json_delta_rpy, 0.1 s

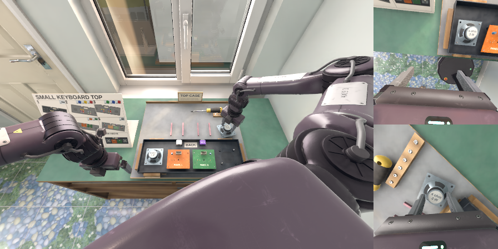R 390 -467 59, 0 0 -100, -97 -26 0, 55. L 404 123 173, 0 0 -100, -50 -86 0, 110. Base. Head -30 55. Camera 118 -38 727, 49 -29 -82, -50 -87 0

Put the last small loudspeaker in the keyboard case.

{"right": {"position": {"x": -0.1, "y": 0.2, "z": -1.9}}}
